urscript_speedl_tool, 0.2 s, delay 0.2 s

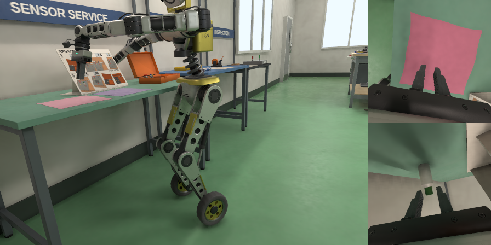R -711 126 1727, -69 44 -57, 64 0 -77, 32. L -507 72 1134, -15 97 -19, -77 1 63, 20. Base. Camera 1011, -1 28 96, 100 5 0

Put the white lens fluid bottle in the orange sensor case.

speedl(in_tool([0.000, 0.000, 0.000, 0.00, 0.00, 0.00]), a=5) # right
rq_move(200) # right
speedl(in_tool([0.000, 0.000, 0.000, 0.00, 0.00, 0.00]), a=5) # left
rq_move(209) # left
set_base([0.000, 0.000, 0.00])
